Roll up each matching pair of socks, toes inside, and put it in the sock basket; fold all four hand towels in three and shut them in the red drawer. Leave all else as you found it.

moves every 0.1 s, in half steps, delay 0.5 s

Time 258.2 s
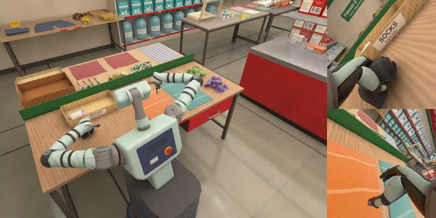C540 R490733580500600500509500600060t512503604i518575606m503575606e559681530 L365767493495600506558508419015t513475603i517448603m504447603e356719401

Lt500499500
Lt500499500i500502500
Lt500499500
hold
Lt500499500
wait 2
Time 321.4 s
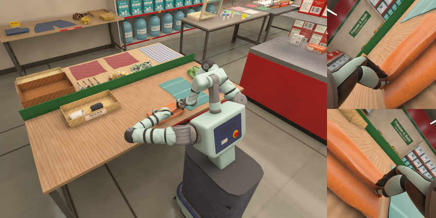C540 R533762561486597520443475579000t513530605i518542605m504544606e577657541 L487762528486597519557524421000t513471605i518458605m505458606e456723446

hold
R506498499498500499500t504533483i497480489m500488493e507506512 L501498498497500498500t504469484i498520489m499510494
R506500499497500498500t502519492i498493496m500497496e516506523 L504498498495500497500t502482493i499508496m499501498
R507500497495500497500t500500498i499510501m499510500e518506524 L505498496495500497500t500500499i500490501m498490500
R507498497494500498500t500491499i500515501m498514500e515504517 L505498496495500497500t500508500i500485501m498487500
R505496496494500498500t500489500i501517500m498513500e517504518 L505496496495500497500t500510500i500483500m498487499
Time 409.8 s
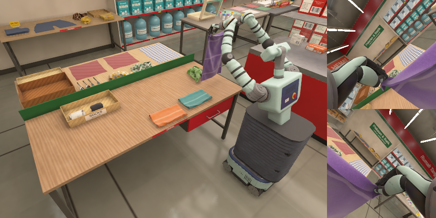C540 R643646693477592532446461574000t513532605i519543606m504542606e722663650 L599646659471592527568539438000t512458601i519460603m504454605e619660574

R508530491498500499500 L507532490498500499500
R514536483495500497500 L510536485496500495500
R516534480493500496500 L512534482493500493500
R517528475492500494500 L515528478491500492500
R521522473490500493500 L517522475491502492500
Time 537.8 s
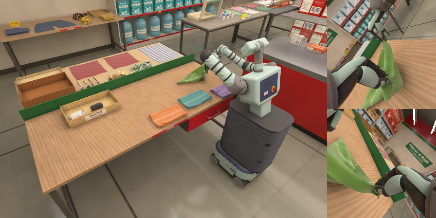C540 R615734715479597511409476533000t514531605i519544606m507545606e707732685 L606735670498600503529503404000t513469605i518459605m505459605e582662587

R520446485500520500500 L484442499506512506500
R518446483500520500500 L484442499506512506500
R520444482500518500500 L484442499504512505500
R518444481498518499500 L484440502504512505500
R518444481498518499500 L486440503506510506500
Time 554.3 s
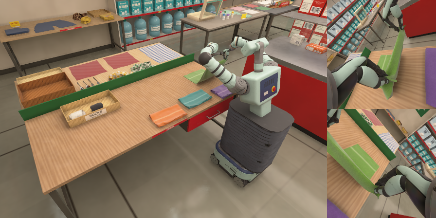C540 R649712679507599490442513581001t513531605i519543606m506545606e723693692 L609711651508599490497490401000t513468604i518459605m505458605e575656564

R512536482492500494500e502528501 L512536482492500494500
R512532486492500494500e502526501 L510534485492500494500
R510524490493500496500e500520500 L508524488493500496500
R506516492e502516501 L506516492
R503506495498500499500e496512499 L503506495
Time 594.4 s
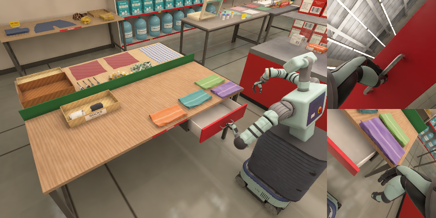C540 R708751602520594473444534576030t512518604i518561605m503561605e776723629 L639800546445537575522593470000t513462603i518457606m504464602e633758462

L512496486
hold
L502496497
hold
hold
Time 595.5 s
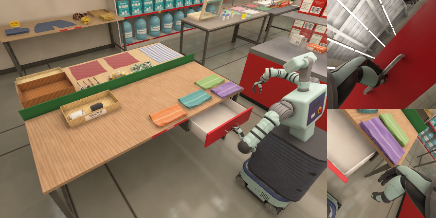C540 R708751602520594473444534576030t512518604i518561605m503561605e776723629 L647800536445537575522593470000t513462603i518457606m504464602e637758454

L508496488500504500500
L508496488
L508496488500504500500
L508496488
L508496488499504502500
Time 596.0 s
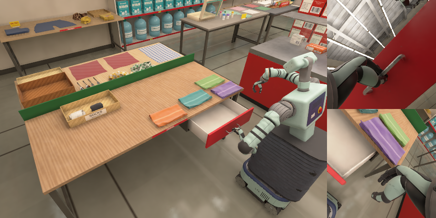C540 R708751602520594473444534576030t512518604i518561605m503561605e776723629 L649800534448536577520593470000t513462603i518457606m504464602e637758453

L508496488
L508496488500504500500
L508496488
L508496488
L508496488501502503500
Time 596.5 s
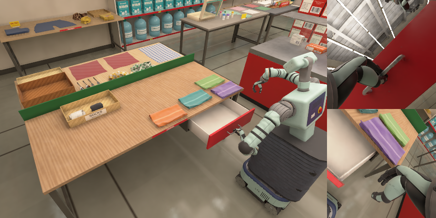C540 R708751602520594473444534576030t512518604i518561605m503561605e776723629 L650800531450536579520593470000t513462603i518457606m504464602e637757452

L509496487501504503500
L509496487500504500500e496496502
L508496488
L507496490
L508496488500502500500
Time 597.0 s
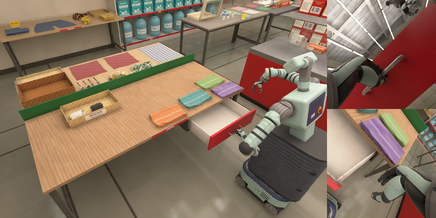C540 R708751602520594473444534576030t512518604i518561605m503561605e776723629 L652800529452536580519593469000t513462603i518457606m504464602e637756450

L509496487
L508496488499502502500
L508496488
L508496488500502500500
L508496488500504500500
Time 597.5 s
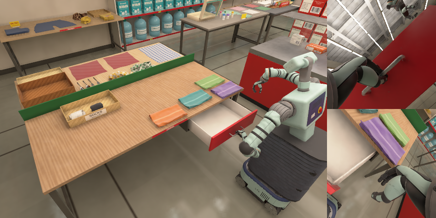C540 R708751602520594473444534576030t512518604i518561605m503561605e776723629 L654800526453536581518593469000t513462603i518457606m504464602e637756449

L509496487
L509496487
L508496488500502500500
L508496488
L508496488
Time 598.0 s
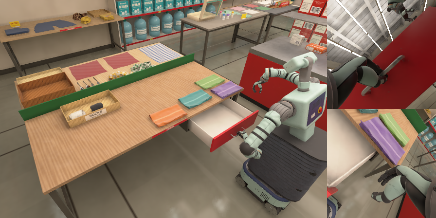C540 R708751602520594473444534576030t512518604i518561605m503561605e776723629 L656800524455536582518593468000t513462603i518457606m504464602e638755448

L508496488500502500500
L507496490
hold
L502496497501502503500
hold
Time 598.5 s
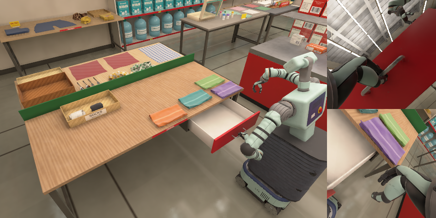C540 R708751602520594473444534576030t512518604i518561605m503561605e776723629 L658800521456536582517593468000t513462603i518457606m504464602e638755447

hold
L503496495
L504496491500504500500
L506496487500506500500
L506498487500506500500
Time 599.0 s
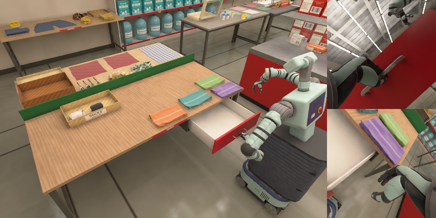C540 R708751602520594473444534576030t512518604i518561605m503561605e776723629 L659800520457536583516593468000t513462603i518457606m504464602e639754446

L506498487500506500500
L507496486499506502500
L507496486499506502500
L506496487
L506498487500506500500
L506498487500506500500e501494491
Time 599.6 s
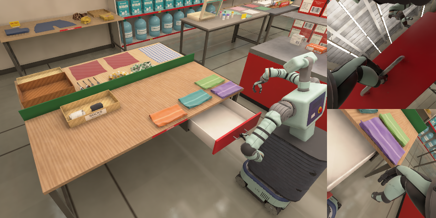C540 R708751602520594473444534576030t512518604i518561605m503561605e776723629 L660800518460536584516593468000t513462603i518457606m504465602e638754445

L505496489499504502500e503494488
hold
L501498496500502500500
hold
hold
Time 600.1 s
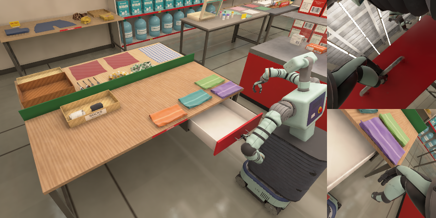C540 R708751602520594473444534576030t512518604i518561605m503561605e776723629 L662800516464536586514593467000t513462603i518457606m504465602e638752444

L501498498500500500500
hold
hold
hold
Lt501485493i498514494m500503499
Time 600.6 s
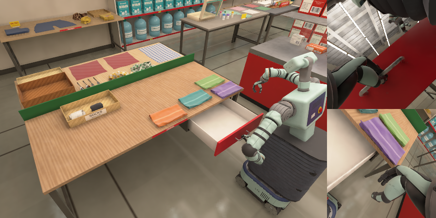C540 R709751602520594473444534576030t512518604i518561605m503561605e776723629 L663800515465536587513593466000t513462602i518457606m504465602e639752443

Lt500497499i500503499m500501500
Lt500501500i499499500m500499500
Lt499501500i497499500m500498500
Lt499502500i499499500m500497500
Lt499503500i499498499m500497500
Lt499509501i500492499m500490501
Lt499516502i500487499m500481503
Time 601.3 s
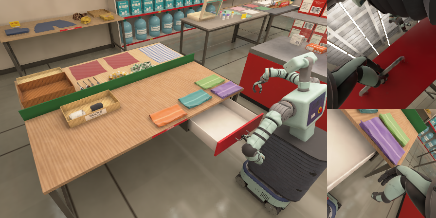C540 R708751602520594473444534576030t512518604i518561605m503561605e776723629 L662800515465536586514593466000t514462603i521456606m504465602e639752443

Li500488500
Li499493500m500487502
hold
hold
Lm499498500
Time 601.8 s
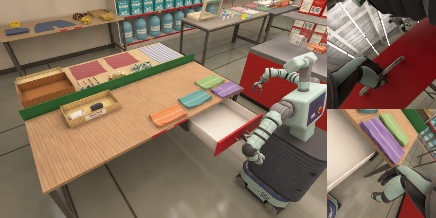C540 R708751602520594473444534576030t512518604i518561605m503561605e776723629 L663800515465536586514593466000t514467603i518450605m504459602e639752443

hold
hold
hold
hold
hold
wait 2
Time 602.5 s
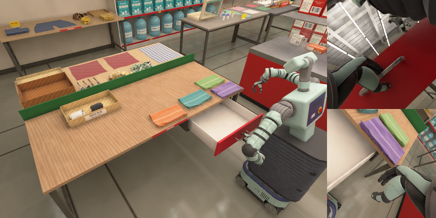C540 R708751602520594473444534576030t512518604i518561605m503561605e776723629 L663800515465536586514593466026t513480605i517441605m503441605e639752443

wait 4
Rt500495500i500505500m500505500 L507494486t500504500i500496500m500496500e508496484
Rt500491500i500509500m500509500 L510490471t500510500i500491500m500490500e521488461
L510484463t500511500i500490500m500490500e533480445
L507476464e549470427
L497460472e529460443
L487444479
L483432486
L479422488502500501500
L482420490
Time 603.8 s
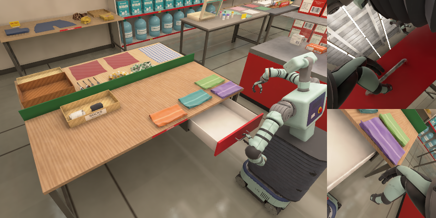C540 R708751602520594473444534576044t512512604i518568605m503568605e776723629 L664799510465537586514593466041t513487605i517434606m503433605e643749435

L485428494
L486446503502502501500
L487464513500506500500
L479474531498508499500
L469478549497510501500
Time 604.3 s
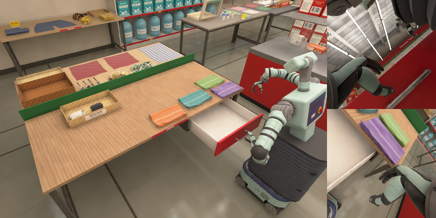C540 R708751602520594473444534576048t512509604i518569605m503570605e776723629 L661783504466537586513593466048t513491605i517431605m503431605e642734426

L464482560497512501500
L462484566498512499500
L464484567496510499500
R503496499502500501500 L471486565491508499500e472486534
R502496501505500503500 L479486563488504497500e475490534
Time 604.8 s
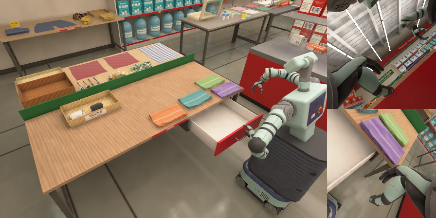C540 R708751602520594473444534576048t512509604i518569605m503570605e776723629 L656770507470538587513593464048t513491605i517431605m503431605e635721428

R498498503507500504500 L487486566483500496500
R496498507506500506500 L492486569483500496500
R493496510507502507500 L496486570483500496500
R492498512508502506500 L502486572482500498500
R491498513507500504500 L506488569481500497500
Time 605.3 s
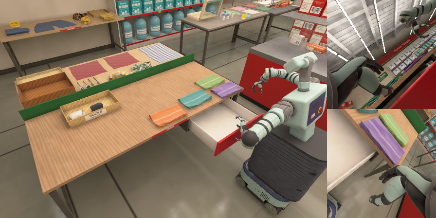C540 R708751602520594473444534576048t512509604i518569605m503570605e776723629 L646767525479542588509591459048t513491605i517431605m503431605e626717436

R491498513507500504500 L506488567482500495500
R489498512508500506500 L505486564482498495500
R489498512508500506500 L506484559480494494500e480520551
R491498513507500507500 L506484555477490492500e482524558
R493498514509500508500 L507484553473488489500e495550550
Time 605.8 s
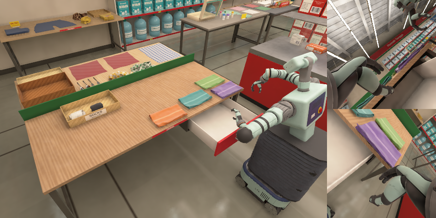C540 R706751604515597479443526578048t512509604i518569605m503570605e776724628 L643765544481556581512583446048t513491605i517430605m503431605e622719444

R494500515510500507500 L507484553473486489500e498558559
R493500517510500507500e498530489 L507482551475486488500e494544576
R492500519510500507500e498532489 L508482549475486488500e491528588
R492498519510500507500e498530489 L508484549473486489500
R491498520510500507500 L509482547473486489500
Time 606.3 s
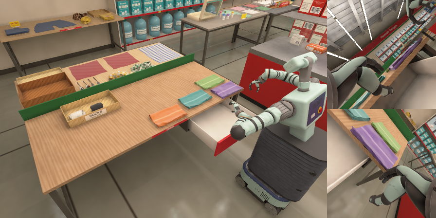C540 R703751609510598486442518580048t512509604i518569605m503570605e775728627 L644762561482571568520571432048t513491605i517430605m503431605e617726456

R493500522509500508500 L509482544473486489500
R493500522509500508500 L510482543475486488500
R493500524510500507500 L511482541475486488500
R492500523510500507500 L510482538475486490500
R493500522510500507500 L510480536477488492500
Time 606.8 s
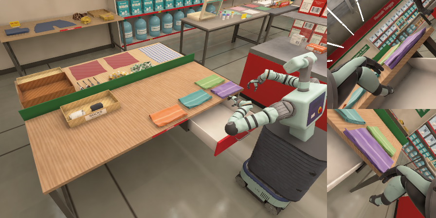C540 R700752614504600495441507581048t512509604i518569605m503570605e775734625 L645759575483587546537549421048t513491605i517430605m503431605e616737476

R494500520508500506500 L511482529480490491500
R496500517507500504500 L508486520484490492500
R498498511 L505490513489492495500
L504492505
R498496499502500501500 L503494499
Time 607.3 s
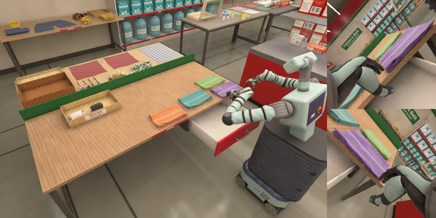C540 R697753621498600503441496581048t512509604i518569605m503570605e776740622 L647756587489597522552525418048t513491605i517430605m503431605e618738502

R499496497 L501496498500500500500
L501498498
R501496498
R497496505502500501500 L498498506502500501500
R489496512503500502500 L492496516503500502500
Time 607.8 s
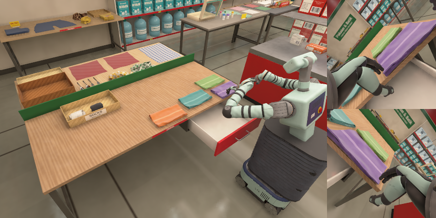C540 R695753626495600507441491580048t512509604i518569605m503570605e777742622 L649753592494599508559510420048t513491605i517430605m503431605e620734514

R483498522505502503500 L486498524505500503500
R479500527507500504500 L484500530507500504500
R477502530508500506500 L483500532508500506500
R477504530510500507500 L482502534508500506500
R479506527510500507500 L481506531510500507500
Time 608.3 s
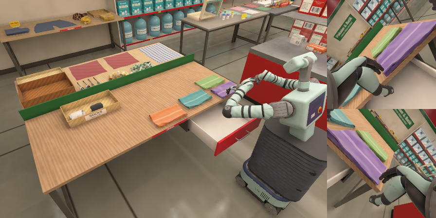C540 R695753626494599508441490580048t512509604i518569605m503570605e777742621 L649753593494599509559511420048t513491605i517430605m503431605e621734514

R482508524507500507500 L483510525510500507500
R484520520506500506500 L487520520508500506500
R489532517507500504500 L489530517507500504500
R493534510 L490534510
R497530505 L497532505
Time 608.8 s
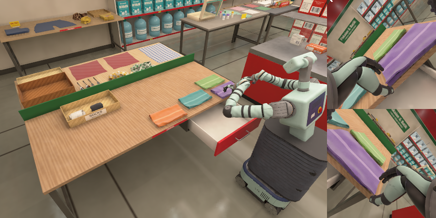C540 R689754634490598514442482580048t512509604i518569605m503570605e775743621 L644754601490598514558517420048t513491605i517430605m503431605e622735516

R500524500 L500524500
R499516497 L501518498
R499508497
hold
hold
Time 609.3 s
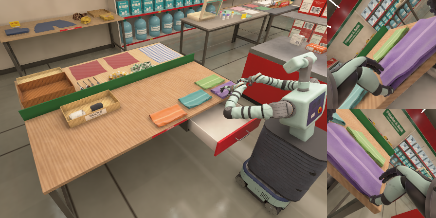C540 R684761640486597520443476579048t512509604i518569605m503570605e775746620 L639761607485597520557525422048t513491605i517430605m503431605e624739516

hold
R500496500t500506500i500495500m500495500 L500498500t500494500i500505500m500505500
L499498502
R499498502i500495500m500495500 Li500505500
R499498502t500504500i500495500m500495500 L499496502t500495500i500505500m500505500
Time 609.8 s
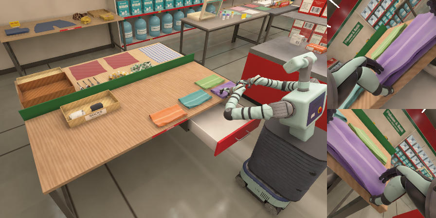C540 R684766640486597520443476578048t512509604i518569605m503570605e776747618 L639766608485597520557525422048t513491605i517430605m503431605e625741515

R499496502t500504500i500495500m500495500 Lt500496500i500505500m500505500
R499496502i500495500m500495500 L499496502t500496500i500506500
R499498502t500504500i500495500m500495500 L499498502t500496500i500506500m500505500
R499498502t500504500i500495500m500495500 L497498501t500495500i500506500m500505500
R499498502t500504500i500495500m500495500 L497498501t499495500i500506500m500505500
R499498502t500504500i500495500m500494500 L499498502t499495500i500506500m500505500
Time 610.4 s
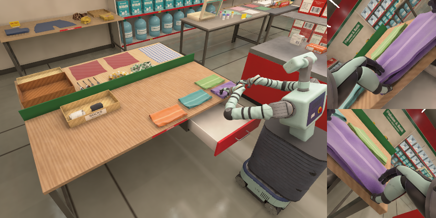C540 R683766641486597520443476579036t513515604i518563605m503564605e776747619 L639766609485597520557525422035t513484605i517437605m503437605e625741515

R499498502t500504500i500494500m500494500 L499498502t499495500i500506500m500505500
R499498502t500505500i500494500m500494500 L499496502t500495500i500507500m500505500e498492503
R499498502t500505500i500493500m500494500 L499496502t500494500i500507500m500506500
R499500502t500506499i500493499m500493499 L499498502t500493499i500508499m500506500
R499500502t500507499i500492499m500493499 L499500502t500492499i500510499m500506500
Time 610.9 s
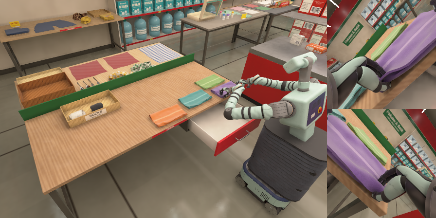C540 R683766642486597520443476578026t513519605i518558606m503558606e775747619 L638766609485597520557525422022t513479605i517445606m503443605e625740516

R499500502t500503499i500491499m500492499 L499500502t500496499i500506498m500506499
R498502503i499497499m500495499 L498498503m501507499
Rt501511497i499492497m500495497 Lm501507499
Rt501521494i499488495m500493496 Lm500507499
R502502501t502527491i499484493m501491495 L500500500m500505499
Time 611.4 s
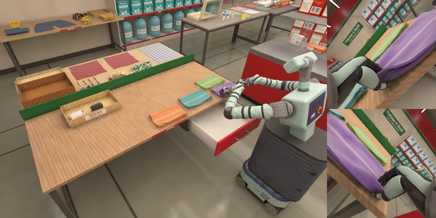C540 R682766643486597520443476578018t513522605i518552606m503552606e775746619 L638766610485597520557525422014t513476605i518450607m503450606e624739516

Lt501487497i499507498m500504498
R503502499500500500500 Lt502479493i499512495m501506496
Lt502473490i499516493m501508495
Rt502522492 Lm501509495
hold
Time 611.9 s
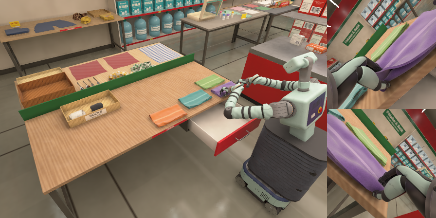C540 R681766643486597520443475578012t512523604i518548605m503548605e774746619 L637766611485597520557525422010t513477605i518453606m503455607e625739517

hold
R501496498 L501494498
R500490500 L501488498
R500482500t502523492 L500480500
R501476498 L500472500
R501470498 L499468497
R501466498i497486494 L501468498
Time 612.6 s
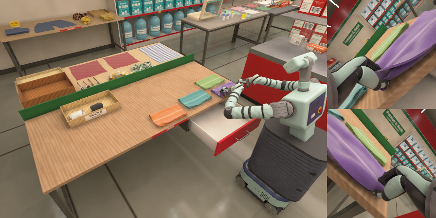C540 R682766644485597520443475578010t513525604i519547605m504548605e774746619 L637766611485597520557525422005t513473605i517455605m504455606e625739517

R501468498 L501470498
R500472500 L501472498
R500478500 L500478500
R501484498 L500484500
hold
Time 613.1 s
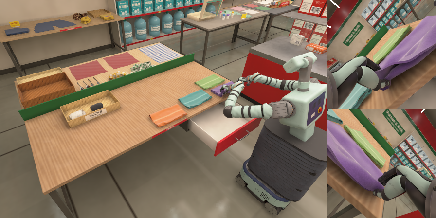C540 R681761644486597520443476578009t513525604i519546605m504548605e773745620 L637760611485597520557525422005t513473605i517455605m504455606e624737518

hold
R501496498
hold
R501494498 L502494497
R501484498 L502484497
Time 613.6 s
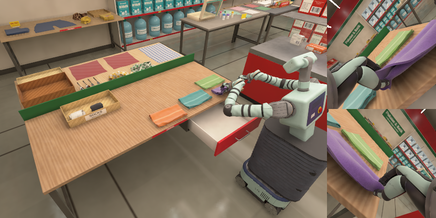C540 R681755644486597520443476578009t512526604i517546605m504548605e772743621 L637755612485597520557525422005t513473605i517455605m504455606e624735519

R501472498 L501472498
R502460497e492480509 L501458498e494476508
R502450497e489474512 L501448496
R501444496 L502444494
R500442493 L502446494
R499446487 L501448491
R498452482 L500452483
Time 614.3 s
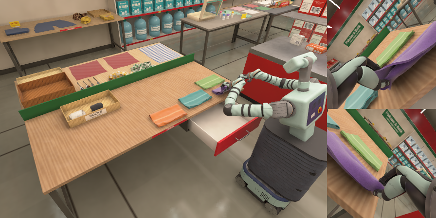C540 R681752644486597520443476578009t512526604i517546605m504548605e771741621 L637752611485597520557525422005t513473605i517455605m504455606e623734519

R494456467 L495454468
R489458452 L491458453
R487466445 L486468442
R483478443 L482478442
R480488443 L479488445
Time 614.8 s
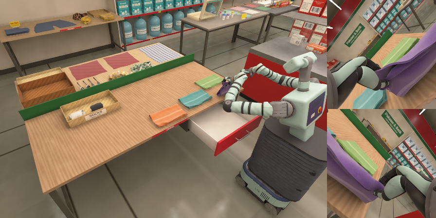C540 R681739643486597520443475578009t512526604i517546605m504548605e767735624 L637739610485597520557525422005t513473605i517455605m504455606e622727522

R478494447 L477496448
R474498446 L475498447
R472498445 L472498445
R470500444 L470500444
R470500444 L469502445
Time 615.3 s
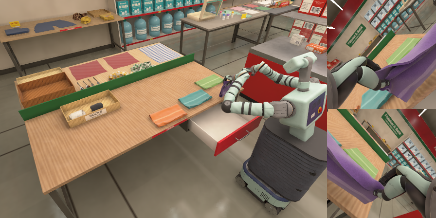C540 R678730631485597520443475578009t512526604i517546605m504548605e759731623 L634730598485597520557525422005t513473605i517455605m504455606e616722513

R469502445 L467502449
R467502449 L466502450
R467502453 L467502453
R469502457 L466502458
R468506461 L467506463
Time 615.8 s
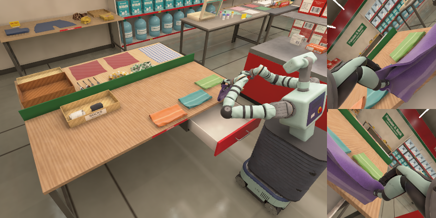C540 R670730616486597520443475578009t512526604i517546605m504548605e747731619 L626730583485597520557525422005t513473605i517455605m504455606e611721496

R468510466m500491496 L465510466
R466520468 L464520468
R465530466 L464530468
R466538468e481494485 L464538468
R469544471e485480494 L466544472
